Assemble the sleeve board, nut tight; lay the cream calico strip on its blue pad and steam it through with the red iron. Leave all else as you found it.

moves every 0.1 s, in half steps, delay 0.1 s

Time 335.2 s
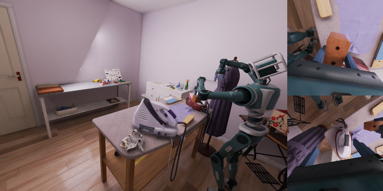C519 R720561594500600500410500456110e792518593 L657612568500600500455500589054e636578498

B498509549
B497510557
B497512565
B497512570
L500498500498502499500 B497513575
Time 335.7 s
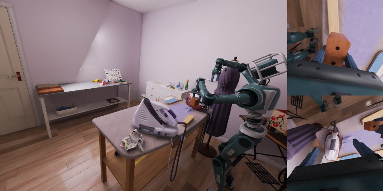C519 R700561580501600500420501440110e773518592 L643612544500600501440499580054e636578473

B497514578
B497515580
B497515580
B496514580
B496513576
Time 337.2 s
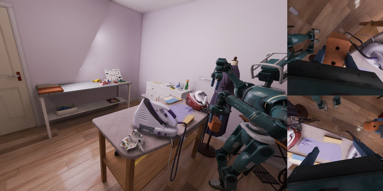C519 R657561503500600501476501403110e706518559 L636612439500600500403500524054e676578380

B505504502
B510507505
B514511508
B518514511
B522516513
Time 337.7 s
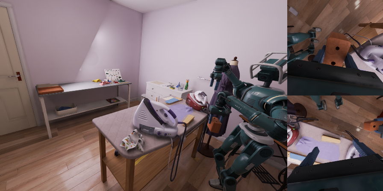C519 R652561500500600500478500403110e700518557 L633612435500600500403500522054e673578377

B526518514
B529521516
B532524518
B535527520
B539529522
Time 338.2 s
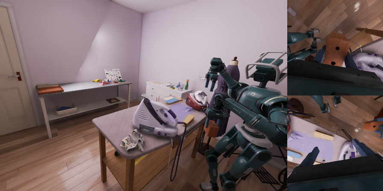C519 R635561487500600500483500401110e680518546 L619612421500600500401500517054e663578365

B542531524
B544533525
B546535526
B548536527
B550538529
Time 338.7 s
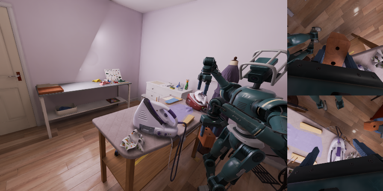C519 R609561464500600501492501400110e648518527 L599612397500600500400500508054e648578345

B551539529
B552540530
B553540530
B555541531
B555541531
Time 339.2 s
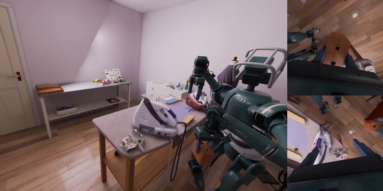C519 R580561432500600501503501400110e612518499 L578612364500600500400500497054e632578318

B554541531
B554541531
B553540530
B553540530
B551539529
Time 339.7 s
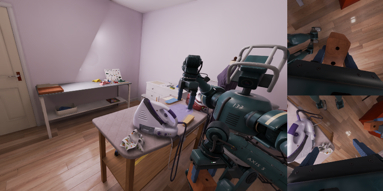C519 R554561396500600501515501401110e578518466 L560612328500600500401500485054e619578289

B551538529
B548536528
B546535526
B544534525
B541531523
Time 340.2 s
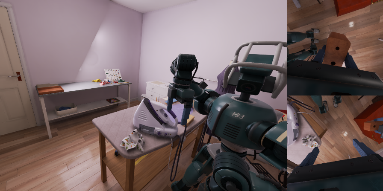C519 R534561360500600501526501403110e550518432 L547612294500600500403500474054e610578260

B539529522
B536526520
B533524519
B530522517
B526519515
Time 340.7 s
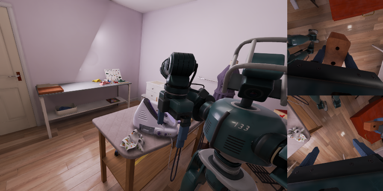C519 R521561332500600501533501406110e531518405 L540612266500600500406500467054e605578239

B522516513
B518514510
B515511508
B511507506
B506504504
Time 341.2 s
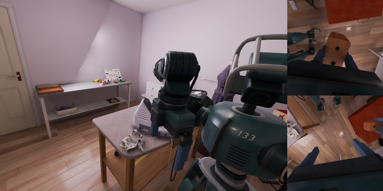C519 R515561315500600501538501407110e521518388 L537612250500600501407500462054e603578225

hold
hold
hold
hold
hold
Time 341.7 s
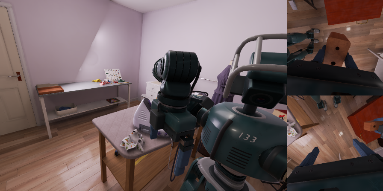C519 R515561314500600501538501408110e521518387 L537612249500600500408500462054e603578225

hold
hold
hold
B503501498
B507501495
B511502492
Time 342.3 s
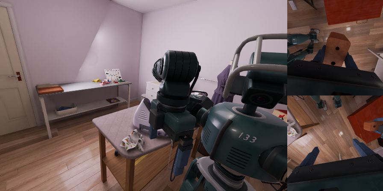C519 R514561314500600501538501407110e521518387 L536612249500600500407500462054e603578225

B514503490
B517503488
B520504485
B524504483
B527505480
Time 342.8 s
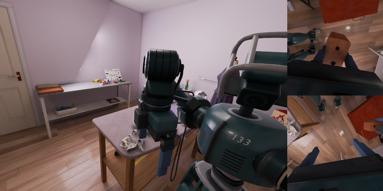C519 R504561313500600500534500406110e515518386 L523612248500600500406500467054e590578221

B530506478
B533506476
B536506475
B539507472
B542508470
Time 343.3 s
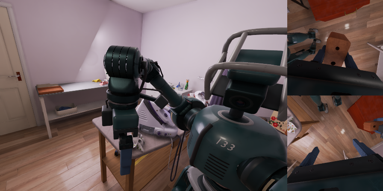C519 R485561313500600501525500403110e503518385 L498612246500600500403500475054e564578214

B545508467
B547508466
B550508463
B553509462
B555509460
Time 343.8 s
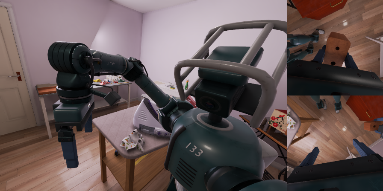C519 R458561316500600501512500401110e486518385 L462612249500600500401500488054e525578208

B557510459
B560510457
B562510455
B564510454
B565511453
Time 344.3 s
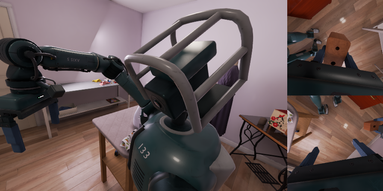C519 R425561325500600501496501400110e464518389 L418612257500600500400500504054e474578207

B567511452
B569511451
B570511450
B571511449
B572511448
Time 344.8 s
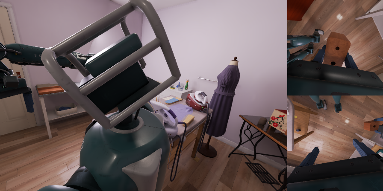C519 R389561342500600500478501403110e439518397 L369612277500600500403500522054e416578216

B573511447
B574511446
B576512445
B576512446
B576512446
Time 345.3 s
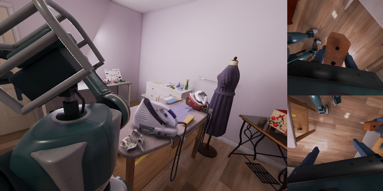C519 R354561367500600500458500409110e415518411 L322612307500600500409500542054e356578239

B575511446
B576511445
B576512445
B575512445
B575512446
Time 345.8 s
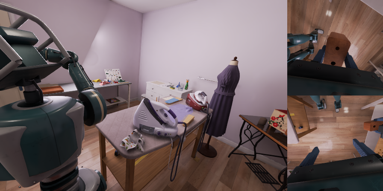C519 R322561403501600500439501421110e389518434 L277612352501600500421500561054e289578282

B574511447
B573511448
B572511448
B573512448
B570511449
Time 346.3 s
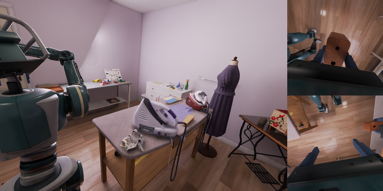C519 R303561436500600500426500433110e376518453 L250612394500600500433500574054e253578319

B569511450
B568511451
B567511452
B564510454
B562510455
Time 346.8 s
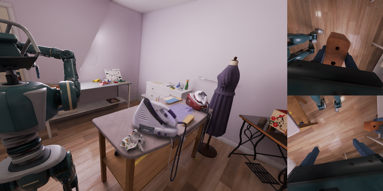C519 R290561474501600500415501448110e365518477 L230612442500600500448500585054e219578368

B560510457
B559510457
B556509460
B554509461
B552509462
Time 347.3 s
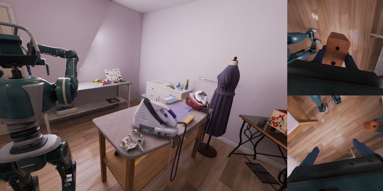C519 R284561510501600500407501464110e358518503 L220612490500600500464500593054e194578424

B549508464
B545508468
B543508469
B540507471
B537507473
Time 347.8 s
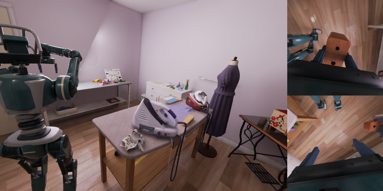C519 R284561534501600500403500474110e356518517 L217612521500600500474500597054e185578455

B534506475
B532506477
B528505480
B525505482
B522504484
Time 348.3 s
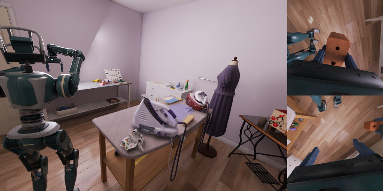C519 R286561553501600500401500483110e356518530 L218612546500600500483500599054e180578484

B519504487
B515503489
B511502492
B508501494
B505501497
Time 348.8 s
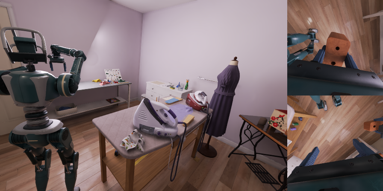C519 R287561562501600500401501487110e357518536 L219612558500600500487500599054e178578499

B502501498
B502502497
B504503493
B508505489
B512507485
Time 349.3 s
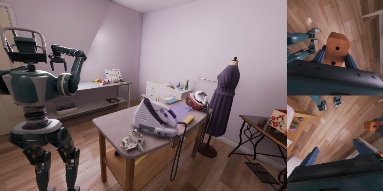C519 R288561564500600500401500489110e357518538 L220612562500600500489500599054e178578505

B515509481
B517511476
B520513472
B523515468
B526517465
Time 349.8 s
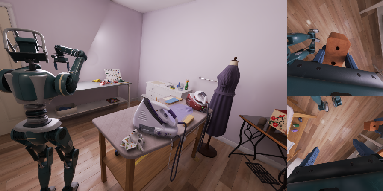C519 R290561573500600500400500498110e357518541 L222612576500600500498500600054e176578520

B529518460
B532520457
B535521453
B538523450
B540524446
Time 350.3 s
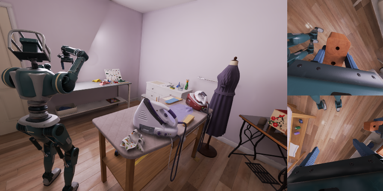C519 R296561591500600500401500514110e357518547 L230612604500600500514500599054e175578555

B542525443
B545527440
B547528437
B549529435
B551530432
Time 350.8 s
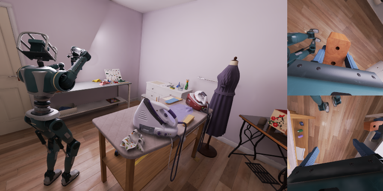C519 R310561613500600500406501535110e359518556 L248612641500600500535500594054e183578603

B553531429
B555531427
B557532425
B558533423
B559534420
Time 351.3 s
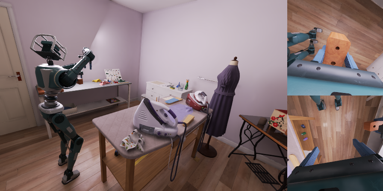C519 R332561634500600500420500559110e364518567 L280612678500600499559500580054e207578659

B560535419
B562536418
B563536417
B563536416
B563535416
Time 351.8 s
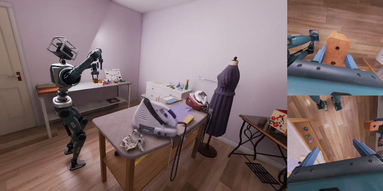C519 R363561650500600499442501581110e373518576 L327612708500600499581500558054e251578711

B563535417
B564536415
B563536416
B564536416
B563536416
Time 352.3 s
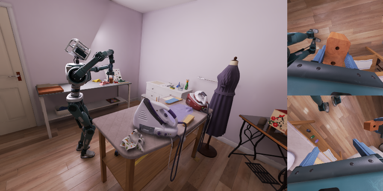C519 R399561656500600499470501595110e385518582 L383612722500600500595500530054e312578749

B563536416
B562536417
B562535418
B560534421
B559534422
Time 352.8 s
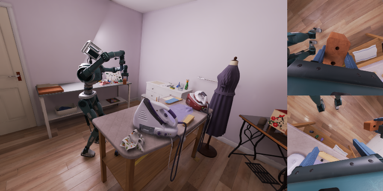C519 R434561650500600499501501600110e398518584 L439612718499600500600501499054e380578766

B558534423
B556533425
B554531428
B553530429
B551530431
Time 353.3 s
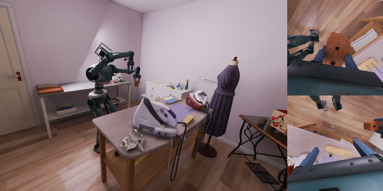C519 R463561636500600500529501596110e411518583 L487612700500600500596500471054e444578762

B548529435
B546528438
B544526441
B542525444
B540524447
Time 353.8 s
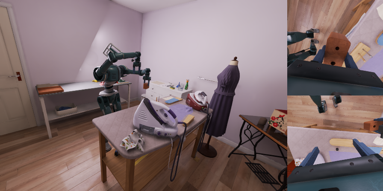C519 R483561618500600500551500586110e420518579 L521612674500600500586500449054e496578744

B537522450
B534521454
B531519458
B529518461
B526516465
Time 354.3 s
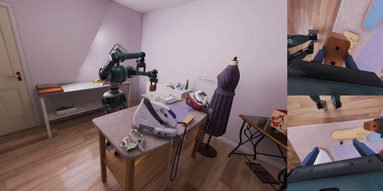C519 R496561602499600500565500576110e427518574 L543612650500600500576500435054e532578723

B522514469
B519513473
B516511477
B514509481
B511507486
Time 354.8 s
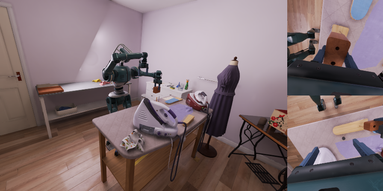C519 R501561591499600500573501569110e430518571 L554612635500600500569500427054e551578707

B507505490
B504503494
hold
hold
L506510505
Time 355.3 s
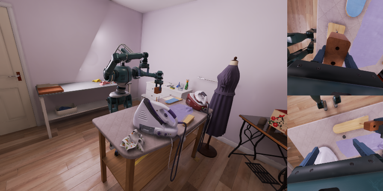C519 R503561589499600500574501567110e431518570 L556612631500600500567500426054e557578702

L512522510500498500500
L517534514500496500500
L517540514
L511532509
L503518503
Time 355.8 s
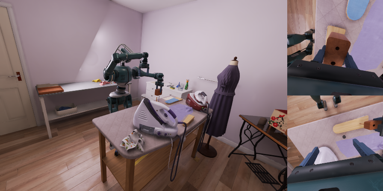C519 R503561589499600500574501567110e431518570 L560620634500600500568500427054e556580706

L498508499
L500504500
L500500500
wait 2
L500500500
L500504500
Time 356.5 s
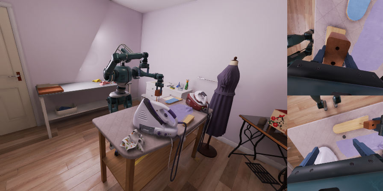C519 R503561589499600500574501567110e431518570 L560622634500600500568500427054e556581706

L500508500
L500508500
L500508500
L500508500
L500508500
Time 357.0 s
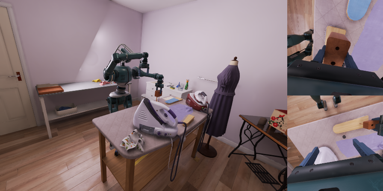C519 R503561589499600500574501567110e431518570 L560624634500600500568500427054e555581707

L500508500
L500512500
L500516500
L503500500
L503490500
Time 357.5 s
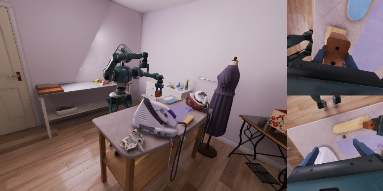C519 R503561589500600500574500567110e431518570 L560627634500600501568501427054e555582707

hold
hold
hold
hold
L500494500
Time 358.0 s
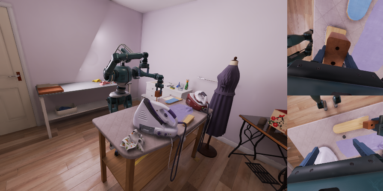C519 R503561589499600500574501567110e431518570 L560625634500600500568500427054e555582707

L499488502
hold
L500496500
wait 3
L500500500
L501504498
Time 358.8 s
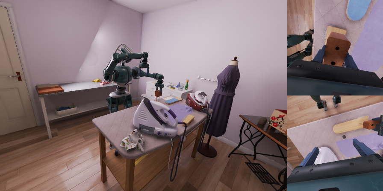C519 R503561589499600500574501567110e431518570 L560623634500600500568500427054e555581707

L503506500
L500508500
L500508500
L500510500
L500514500
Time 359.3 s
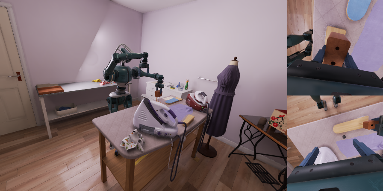C519 R503561589500600500574500567110e431518570 L560625634500600500568500427054e555582707

L500500500
hold
hold
hold
hold
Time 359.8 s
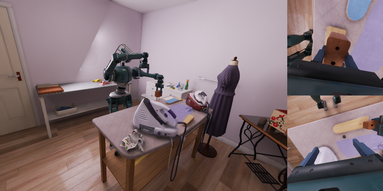C519 R503561589499600500574500567110e431518570 L560625634500600500568500427054e555582706

hold
L502494501
L500488503
hold
hold
